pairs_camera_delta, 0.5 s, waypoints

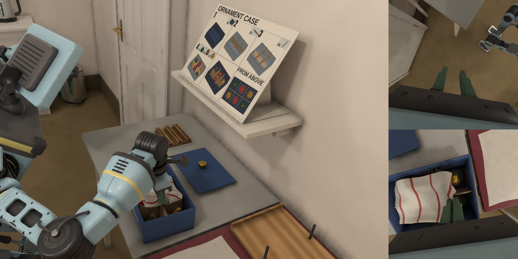R -101 212 968, 6 81 58, 41 51 -76, 4. L -588 -166 1462, 1 86 51, -69 37 -63, 30. Base. Camera 1587, 7 -85 -52

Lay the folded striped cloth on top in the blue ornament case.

R: position x=+13 y=+29 z=-7 rotation rx=-2.2 ry=-1.5 rz=+2.8 grip=+16 | L: rotation rx=+0.0 ry=+0.0 rz=+0.1 | base forward=+0 left=+0 turn_left=+0.0
